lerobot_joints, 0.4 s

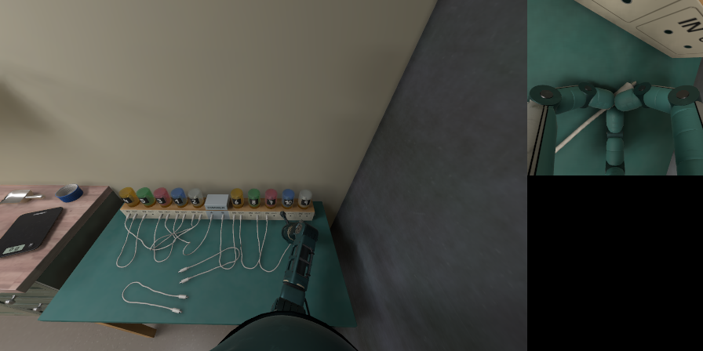R joints 4 15 82 29 -77 64, 588 -4 7, 55 -20 -81, 8 -95 30, 4, tips 0 -10 137, 8 4 135, -11 6 137. Torso joints 720. Base. Head 17 43. Camera 107 24 801, 70 22 -68, 30 -96 0
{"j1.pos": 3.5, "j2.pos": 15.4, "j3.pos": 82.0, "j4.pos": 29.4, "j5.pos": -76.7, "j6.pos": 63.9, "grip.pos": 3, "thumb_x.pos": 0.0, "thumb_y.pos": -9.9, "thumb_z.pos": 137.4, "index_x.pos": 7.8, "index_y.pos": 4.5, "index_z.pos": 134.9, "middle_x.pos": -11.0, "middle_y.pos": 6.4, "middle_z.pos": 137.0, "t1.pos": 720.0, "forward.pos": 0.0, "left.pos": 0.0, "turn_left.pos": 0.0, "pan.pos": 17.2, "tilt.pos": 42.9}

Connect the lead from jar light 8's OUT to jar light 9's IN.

{"j1.pos": 3.8, "j2.pos": 14.5, "j3.pos": 85.0, "j4.pos": 29.6, "j5.pos": -78.5, "j6.pos": 64.7, "grip.pos": 10, "thumb_x.pos": 0.0, "thumb_y.pos": 11.5, "thumb_z.pos": 117.7, "index_x.pos": -16.0, "index_y.pos": -9.3, "index_z.pos": 110.4, "middle_x.pos": 15.4, "middle_y.pos": -8.7, "middle_z.pos": 108.5, "t1.pos": 719.9, "forward.pos": 0.0, "left.pos": 0.0, "turn_left.pos": 0.0, "pan.pos": 17.1, "tilt.pos": 42.9}
